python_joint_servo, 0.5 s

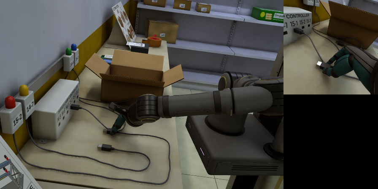R joints 93 -69 102 109 26 50 119, 480 63 14, 49 -10 -87, -21 -98 0, 6, tips 13 24 105, 13 47 106, 5 37 61. Torso joints 448. Base. Camera 517 759 492, -15 -89 -44, -99 11 12
arm.servo_j([1.616, -1.207, 1.784, 1.909, 0.461, 0.877, 2.079])
arm.gripper.move(0.006)
arm.move_thumb(0.013, 0.024, 0.105)
arm.move_index(0.013, 0.047, 0.106)
arm.move_middle(0.005, 0.037, 0.061)
torso.move(0.448)
base.move(0.000, 0.000, 0.000)

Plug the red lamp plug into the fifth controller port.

arm.servo_j([1.758, -1.109, 1.681, 1.838, 0.397, 0.898, 1.934])
arm.gripper.move(0.000)
arm.move_thumb(0.014, 0.040, 0.100)
arm.move_index(0.016, 0.031, 0.099)
arm.move_middle(0.005, 0.037, 0.057)
